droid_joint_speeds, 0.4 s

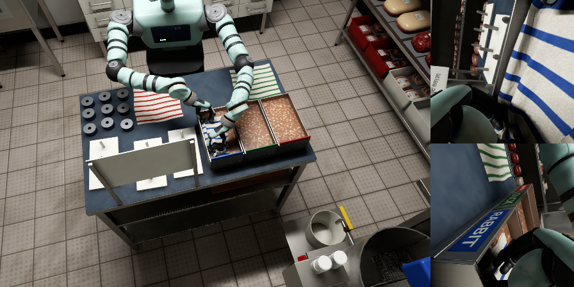R joints 102 28 -69 74 102 -55 -25, 614 122 925, 48 7 -88, -13 99 1, 16, tips 13 26 104, 18 55 106, 3 56 105. L joints 87 38 -36 49 103 -75 -53, 763 157 922, 51 7 -86, -13 99 0, 27, tips 13 -20 105, 17 -62 105, 3 -58 105. Torso joints 147. Base. Camera 1399 66 2075, -50 6 -87, 12 99 0

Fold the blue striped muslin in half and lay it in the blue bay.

[0.00, 0.00, 0.00, 0.00, 0.01, -0.01, 0.00, 0.65, 0.001, -0.012, 0.000, 0.000, 0.003, 0.000, 0.000, 0.000, 0.000, 0.00, 0.00, 0.00, 0.01, 0.00, 0.00, 0.01, 0.65, 0.000, 0.000, 0.000, 0.002, 0.002, 0.002, 0.000, 0.000, 0.000, 0.000, 0.000, 0.000, 0.000]
